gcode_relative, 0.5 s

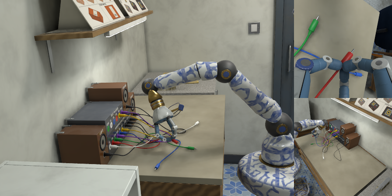R 480 217 72, -44 32 -84, 16 95 28, 3, tips 0 -11 132, 7 3 129, -7 7 133. Base. Camera 76 1474 687, 35 -89 -30, -93 -34 -8

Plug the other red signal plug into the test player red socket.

G91 G1 X42.3 Y-16.6 Z43.5 A-0.6 B2.1 C-32.0 S0.0
M100 (thumb) 0.0 1.8 -0.5
M100 (index) -1.9 -1.3 -0.2
M100 (middle) 1.7 -0.9 0.1
